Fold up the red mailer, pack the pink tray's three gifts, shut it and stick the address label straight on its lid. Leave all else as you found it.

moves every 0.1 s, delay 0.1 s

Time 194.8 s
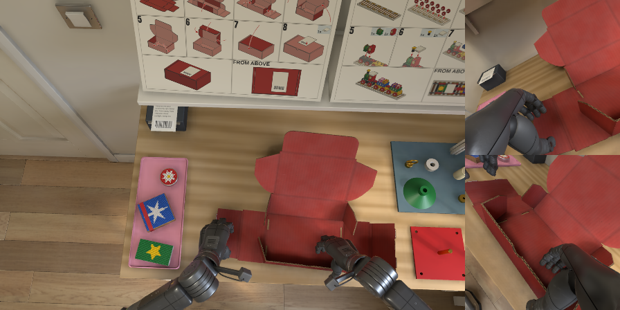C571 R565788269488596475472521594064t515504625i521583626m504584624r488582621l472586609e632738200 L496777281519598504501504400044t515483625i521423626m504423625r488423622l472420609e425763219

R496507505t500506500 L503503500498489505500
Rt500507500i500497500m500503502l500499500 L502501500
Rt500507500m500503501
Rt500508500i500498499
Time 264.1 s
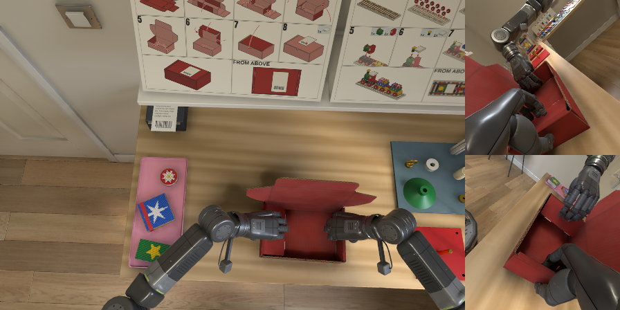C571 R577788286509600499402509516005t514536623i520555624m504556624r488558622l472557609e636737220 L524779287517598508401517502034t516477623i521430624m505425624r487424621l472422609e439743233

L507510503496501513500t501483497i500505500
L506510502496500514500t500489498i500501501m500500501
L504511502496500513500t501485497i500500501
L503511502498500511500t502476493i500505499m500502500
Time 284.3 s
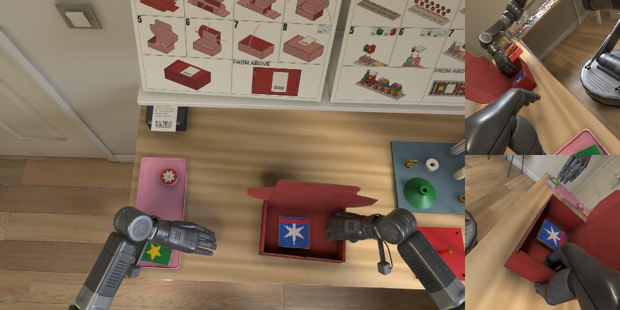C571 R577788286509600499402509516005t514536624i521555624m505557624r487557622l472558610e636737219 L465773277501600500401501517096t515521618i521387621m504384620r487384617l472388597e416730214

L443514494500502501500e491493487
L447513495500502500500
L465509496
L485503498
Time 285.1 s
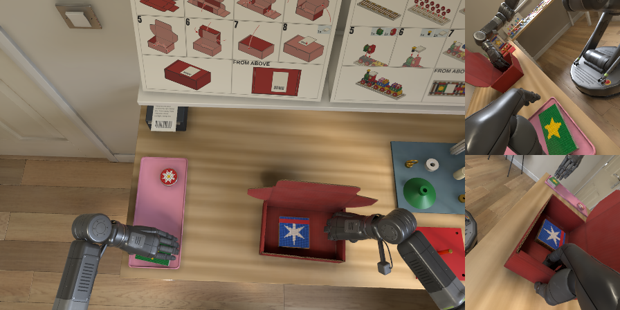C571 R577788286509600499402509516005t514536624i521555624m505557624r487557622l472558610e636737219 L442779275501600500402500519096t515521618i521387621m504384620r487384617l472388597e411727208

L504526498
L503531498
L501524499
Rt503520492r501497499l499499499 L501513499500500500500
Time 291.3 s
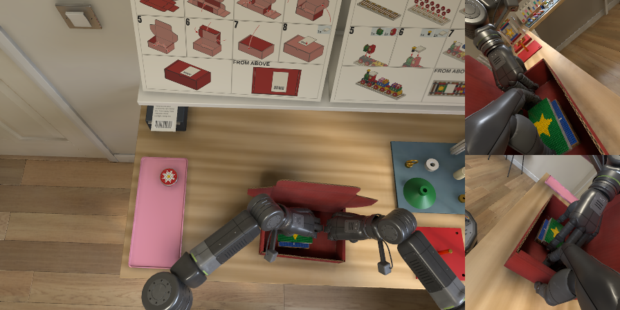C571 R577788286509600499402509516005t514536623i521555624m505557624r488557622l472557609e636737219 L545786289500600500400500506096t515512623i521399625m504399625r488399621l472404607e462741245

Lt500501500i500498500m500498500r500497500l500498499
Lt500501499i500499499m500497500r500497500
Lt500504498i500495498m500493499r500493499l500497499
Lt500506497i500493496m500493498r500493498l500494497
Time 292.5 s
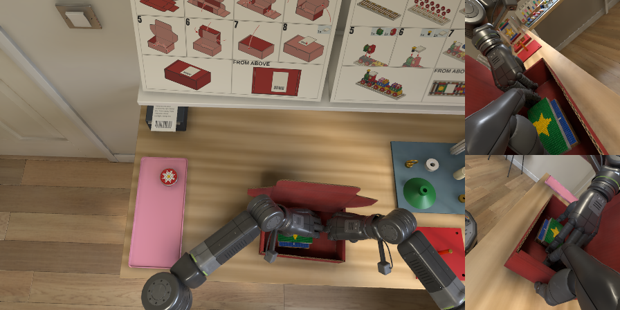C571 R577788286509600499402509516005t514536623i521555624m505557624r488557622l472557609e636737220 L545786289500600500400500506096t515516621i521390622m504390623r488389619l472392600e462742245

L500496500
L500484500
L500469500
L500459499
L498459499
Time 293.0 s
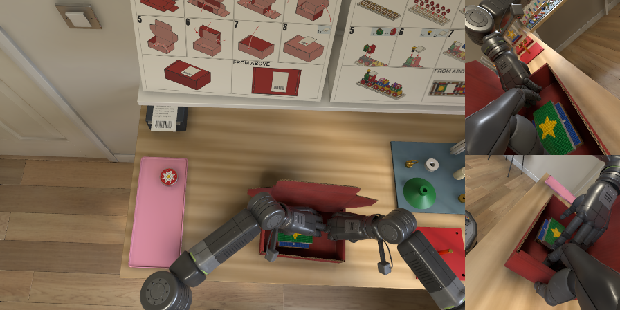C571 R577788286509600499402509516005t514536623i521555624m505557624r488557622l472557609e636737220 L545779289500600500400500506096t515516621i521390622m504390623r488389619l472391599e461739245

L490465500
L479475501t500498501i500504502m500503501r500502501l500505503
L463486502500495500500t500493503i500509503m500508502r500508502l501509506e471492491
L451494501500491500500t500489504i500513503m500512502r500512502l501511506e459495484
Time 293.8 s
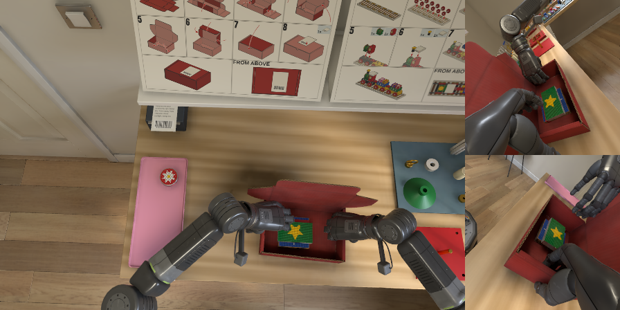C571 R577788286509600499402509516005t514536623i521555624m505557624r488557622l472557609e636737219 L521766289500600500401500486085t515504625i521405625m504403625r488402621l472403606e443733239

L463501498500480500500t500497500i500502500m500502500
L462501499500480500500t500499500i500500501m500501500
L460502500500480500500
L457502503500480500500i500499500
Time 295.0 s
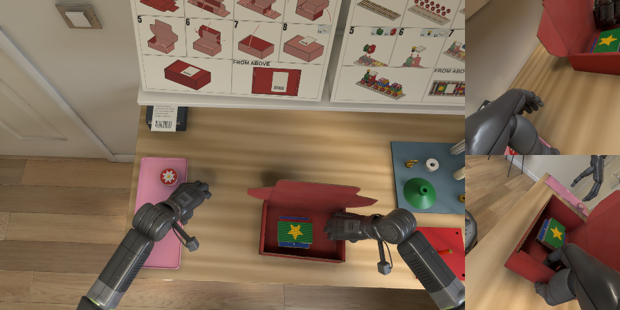C571 R577788286509600499402509516005t514536623i521555624m505557624r488557622l472557609e636737219 L471772306501600500441500420080t515501624i521405625m504406625r488405621l472405607e419729219

L464509543501483501500
L465510544501483501500
L467510545501483501500e525501526
Rl501500500 L470509544501485501500e529499528
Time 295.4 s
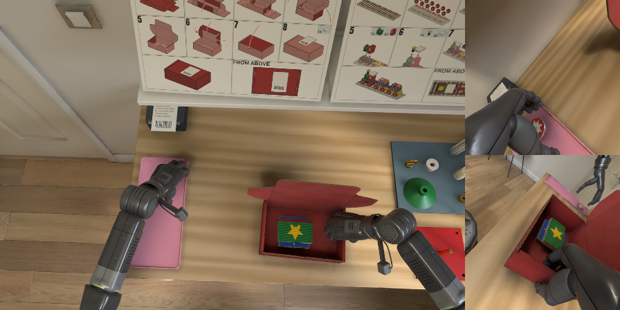C571 R577788286509600499402509516005t514536623i521555624m505557624r488557622l472557609e636737219 L457777322501600499460500408080t515501624i521405625m504406625r488405621l472405607e425731225

L481505529501490501500
L493501513
hold
L501498499
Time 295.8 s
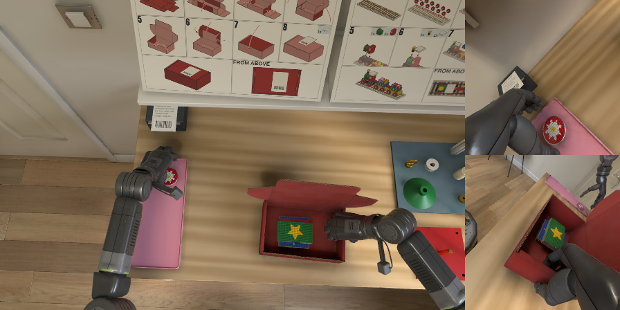C571 R577788286509600499402509516005t514536623i521555624m505557624r488557622l473558609e636737219 L450779332500600500472500404080t515501624i521405625m504406625r488405621l472405607e433731233

L501499499500500500500
hold
hold
hold
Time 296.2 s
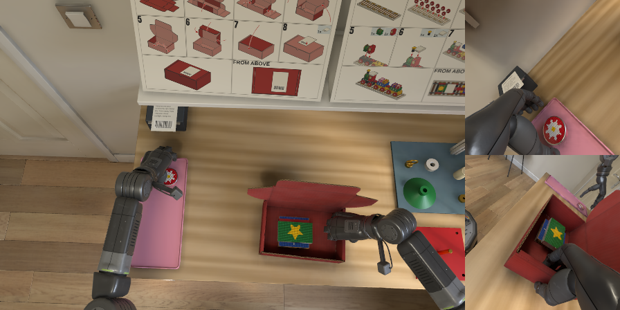C571 R577788286509600499402509516005t514536623i521555624m505557624r488557622l473558609e636737219 L450779332500600500472500404080t515501624i521405625m504406625r488405621l472405607e433731233

L500512500
L500526501
L500531501
L501522501
L501511500
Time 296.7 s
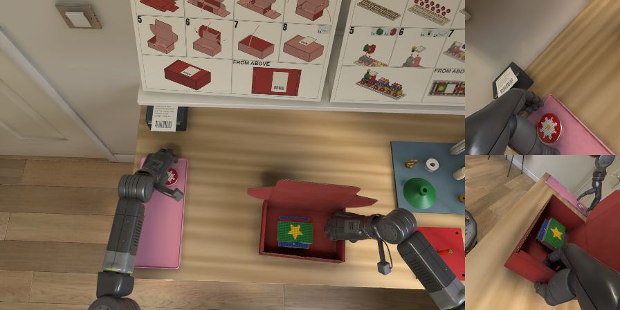C571 R577788286509600499402509516005t514536623i521555624m505557624r488557622l473558609e636737219 L450788333500600500472500404080t515501624i521405625m504406625r488405621l472405607e435735233

hold
L500500498
Rm500496498l499500500 Lt500497500i500503500m500503500r500503500l500502501
Lt500491500i500509500m500509500r500509500l500507502
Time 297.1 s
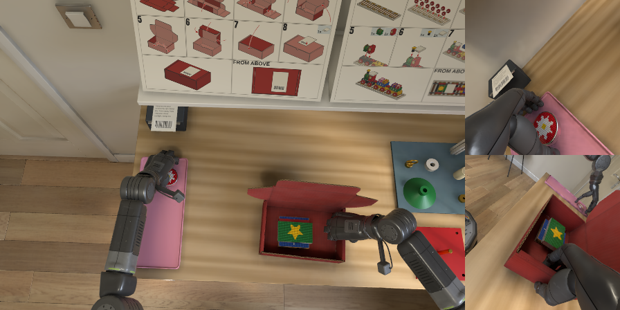C571 R577788286509600499402509516005t514536623i521555624m505557624r488557622l473558609e636737219 L450790333500600500472500404080t515501624i521405625m504406625r488405621l472405607e435735233

Lt500488500i500513500m500512500r500513500l500511502
Lt500488500i500513500m500513500r499512500l500511501
Lt500489500i500512500m500512500r499512500l500512500
Lt500489500i500512500m500512500r500511500l500511500
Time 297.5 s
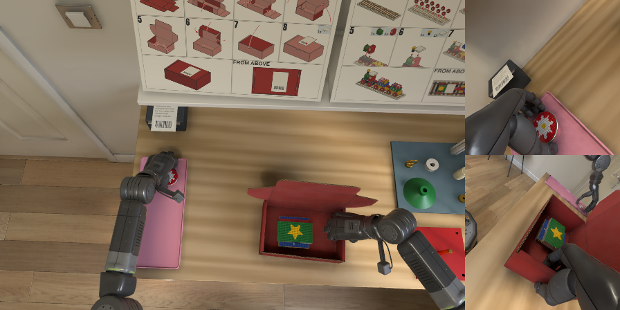C571 R577788286509600499402509516005t514536623i521555624m505557624r488557622l472558610e636737219 L450790333500600500472500404060t515491624i521417625m504415625r488417621l472416609e435736233

Rr500498499l500498499 Lt500495500i500503500m500510500r500505500l500505500
Lt500496500m500498500l500499500
Lt500490499i500504499m500499499r500498500
Lt501485498i500506499m500500499
Li500507499
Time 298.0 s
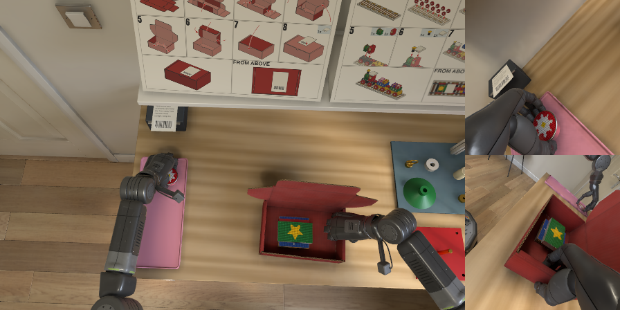C571 R577788286509600499402509516004t514536623i521555624m504556624r487557622l472557609e636737219 L450790333500600500472500404052t515487625i521420625m504420625r487425621l472423609e435735233

Lt501486498i500511499m500506499r500503500l500503500
hold
hold
Lt500486498
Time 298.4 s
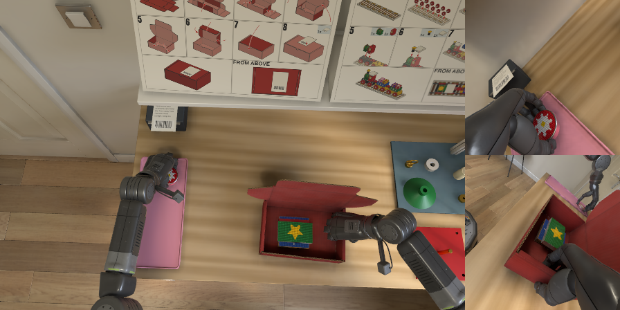C571 R577788286509600499402509516004t514536623i521555624m504556624r487557622l472557609e636737219 L450790333500600500472500404050t515486624i521421625m504421625r487428621l473425609e435735233

L501500499
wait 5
Rt503520492i499492497l501500500
L501498499
L501488499
L501476499
L501466500
L500467499
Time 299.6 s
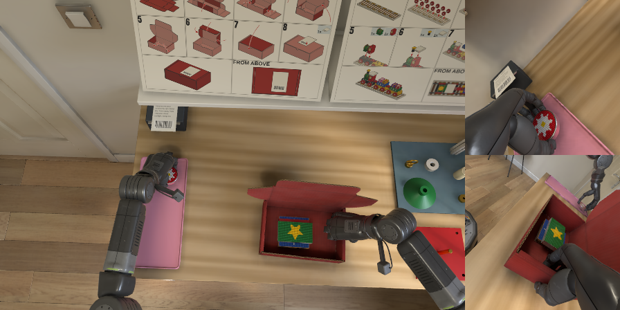C571 R577788286509600499402509516004t514536623i520555624m504556624r487557622l473557609e636737219 L450786333500600500472500404050t515486624i521421625m504421625r487428621l473425609e434734233

L501477499
hold
Rl499500500
Lt502485499i499510499
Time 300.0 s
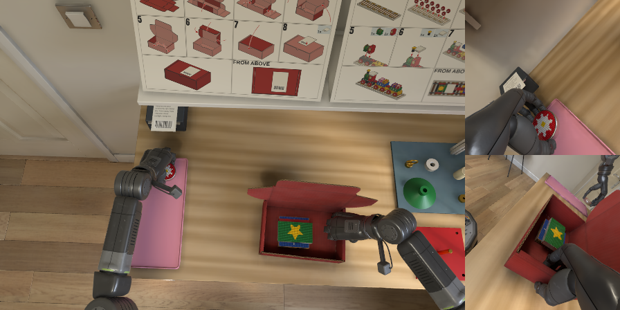C571 R577788286509600499402509516004t514536623i520555624m504557624r487557622l473558609e636737219 L450777333500600500472500404050t515486624i521421625m504421625r487428621l473425609e433731233

hold
L507496490
L517492472e476496480
L527489456
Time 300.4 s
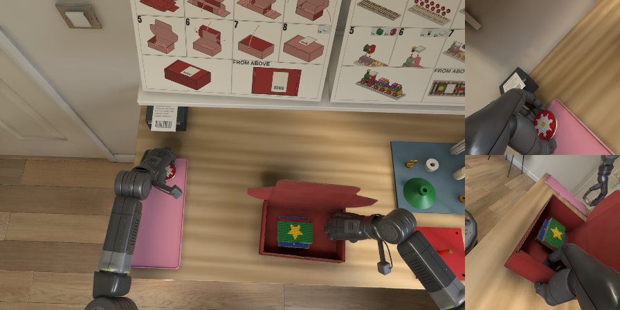C571 R577788286509600499402509516004t514536623i520555624m504556624r487557622l472558609e636737219 L451777331500600500472500404050t516486625i521421626m503421625r487428621l473425609e429731230

L532488450
L536488451
L537489454
L540489456
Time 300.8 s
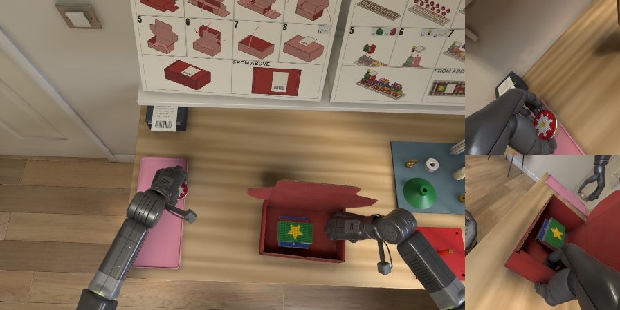C571 R577788286509600499402509516004t514536623i520555624m504557624r487557622l472558609e636737219 L461773315500600500472500404050t516486625i521421626m503421625r487428621l473425609e421729221

L542489458
L545489462
L549491465
L552492471e512503515
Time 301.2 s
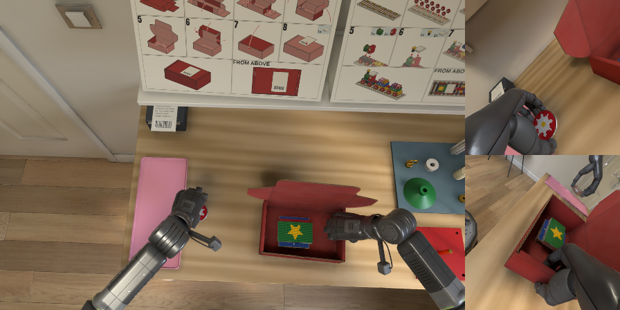C571 R577788286509600499402509516004t514536623i520555624m504557624r487558622l472558609e636737219 L477770299500600500472500404050t516486625i521421626m503421625r487428621l473425609e417728217

L555494477e518503522
L557495484
L558497490
L559498496500499500500t500485498m501505500
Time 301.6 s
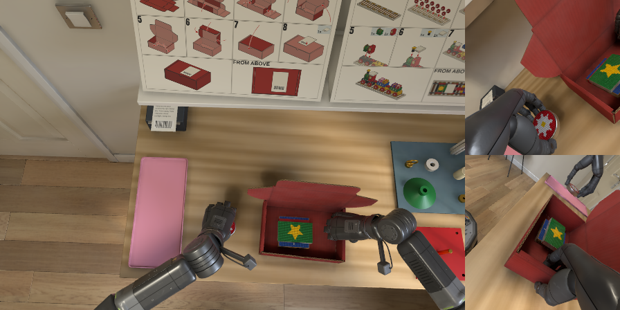C571 R577788286509600499402509516004t514536623i520555624m504557624r487557622l472558609e636737219 L497768290500600500472500404050t516486625i521421626m503421625r487428621l473425609e424729225

L559498499
L560498501
L559498502e549503530
L559500501e551501526
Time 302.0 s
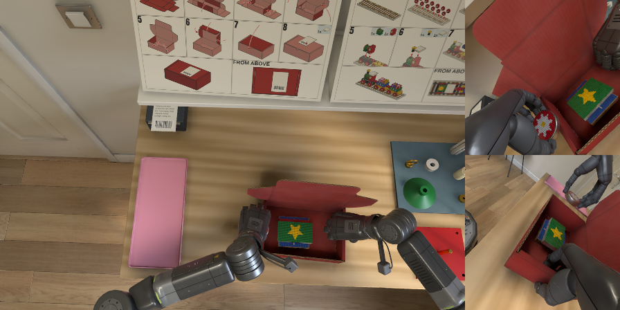C571 R577788286509600499402509516004t514536623i520555624m504557624r487558622l472558609e636737219 L520767289500600500473500404050t515486625i521421626m504421626r487428621l473425609e440733238

L558500501e552501522
L549512499e543507514
L532532499
L514541498
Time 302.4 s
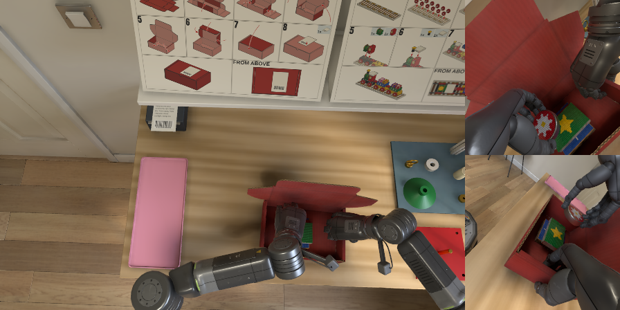C571 R577788286509600499402509516004t514536623i520555624m504557624r487558622l472558609e636737219 L544770290500600500473500404050t515486625i521421626m504421626r487428621l473425609e462736246

L503533499
L500518499t500493499i500505499m500503499
Lt500499500i500500501m500501500
Lt500501500i500499500m500499500r500499500l500499500
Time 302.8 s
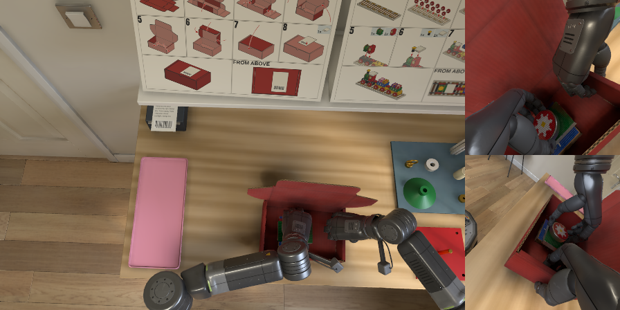C571 R577788286509600499402509516004t514536623i520555624m504557624r487558622l472558609e636737219 L546782289500600500473500404051t515487625i521421625m504421625r487428621l473425609e462741245

L499500499t500501500i500498500m500498500r500498500l500498500
Lt500502500i500498499m500497500r500497500l500497500
Lt500502500i500497500m500497500r500496500l500496500
Lt500508500i500492500m500492500r500487500l500488500
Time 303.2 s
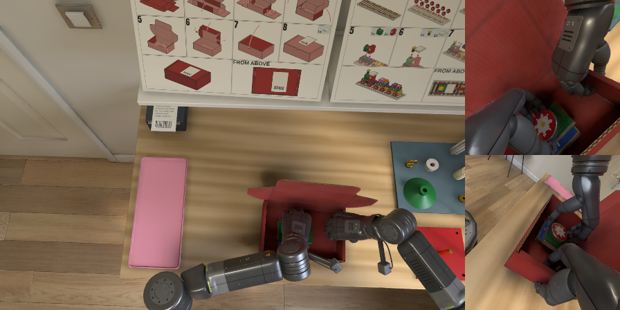C571 R577788286509600499402509516004t514536623i520555624m504557624r487558622l472558609e636737219 L546782289500600500473500404055t515489625i521418625m504418626r487425621l473423609e462741245

Lr500486500l500487499
Lt500505500r500489500l500490499
Lr500495500
Rt502520492l501500500
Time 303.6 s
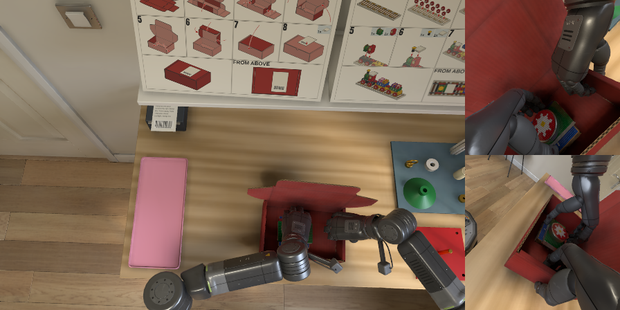C571 R577788286509600499402509516004t514536623i520555624m504557624r487558622l472558609e636737219 L546782289500600500473500404070t515496625i521411626m504411626r487411622l472409608e462741245

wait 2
Rm500497499r501498500l500499500
L500487500
L500465500
L495454500e497477507
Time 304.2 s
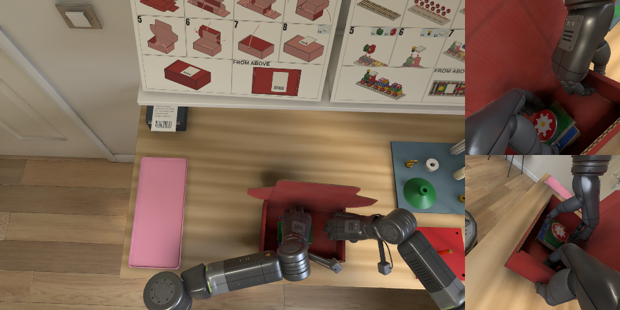C571 R577788286509600499402509516004t514537623i520555624m504557624r488558622l473558609e636737219 L546781289500600500473500404070t515496625i521411626m504411626r487410622l473409608e462741245

L486461500
L480468499501497498500t500496500i500505500m500506500r500506500l500507501
L484463496503493495500t500490500i500511500m500511500r500511500l500512501
L490456492506490491500t500490500i500511500m500512500r500512500l500512500
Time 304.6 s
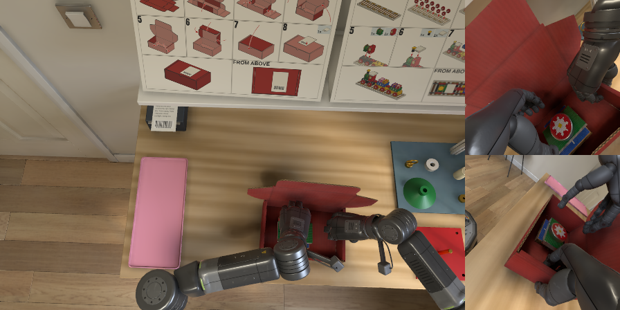C571 R577788286509600499402509516005t514537623i520555624m504557624r488558622l472558609e636737219 L541764289502600501475502403065t515494625i521413626m504414626r487413622l473413609e458732246

L495455490507489489500t500490500i500510500m500505500r500505500l500503500
L497453493508491489500t500492500i500505500m500505500r500505500l500503500e493486500
L498449498507494490500t500497500i500503500e495482501
L500446504507498492500t500501500m500501500e499479503
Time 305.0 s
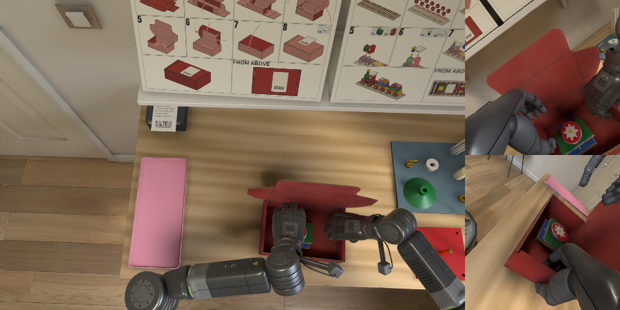C571 R577788286509600499402509516005t514537623i520555624m504557624r488558622l472558609e636737219 L539747287515598512489514402043t515482625i521425626m504423626r487423622l473421610e455727246

L502445510506500492500t500496499i500503499m500502499e503480504
L504448518505501494500t500498500i500501500m500501500e506480505
L504453526504502495500m500501500e509480505
L504464536503501497500e512484505
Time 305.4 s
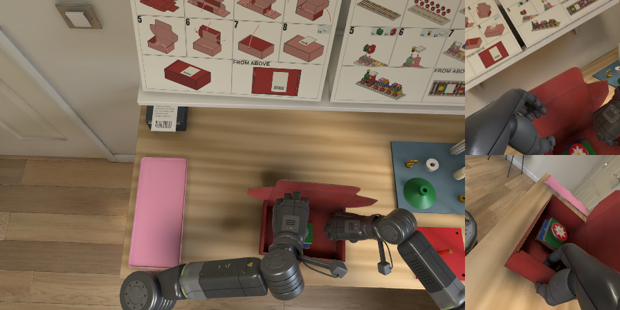C571 R577788286509600499402509516005t514537623i520555624m504557624r488558622l472558609e636737220 L540728291523595519491521403039t515480624i521427625m504426625r487425622l473423609e455721247

L505477546502501498500e515489505
Rr500497499 L505489541
L502496523
hold
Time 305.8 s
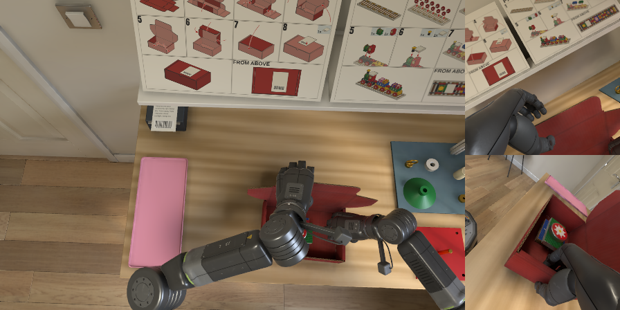C571 R577788286509600499402509516005t514537623i520555624m504557624r488558622l472558609e636737219 L542718308526594520490524403040t515481625i521426626m504426625r487425622l473423609e462716249

hold
hold
hold
L500500500
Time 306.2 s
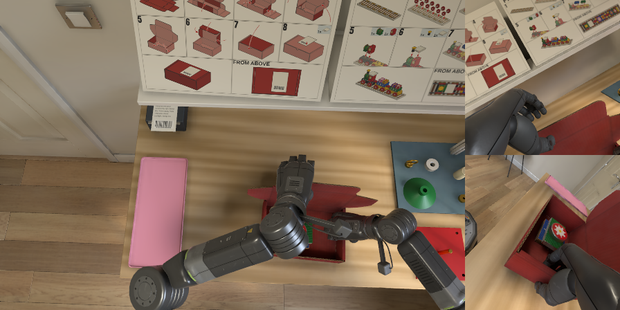C571 R577788286509600499402509516005t514537623i520555624m504557624r488558622l472558609e636737219 L542718308526594521490524403040t515481625i521426626m504426625r487425622l473423609e461716249

Rt504525489i500489495m500495498r500496498 L502507500
Rt504526489i500488495l501499500 L506518499
L509529499
Rt504526488 L510532499
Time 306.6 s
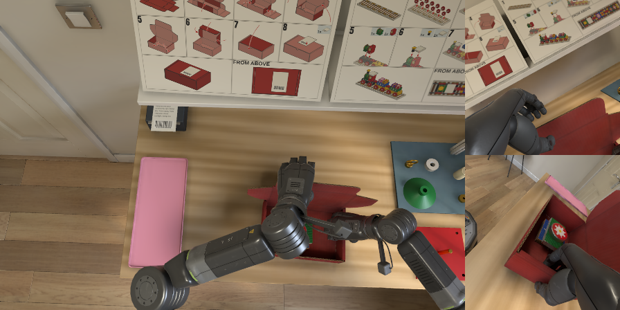C571 R577788286509600499402509516004t514537623i520555623m504557624r488557622l473558609e636737219 L544722308526594521490524403040t515481625i521426626m504426625r487425622l473423609e462718249

L508526500t500494500i500506500m500505500r500505500l500504500
L505514500
Lt500494500i500506500m500505500r500505500l500504500
L499500501500499500500t500494500i500506500m500505500r500505500l500504500
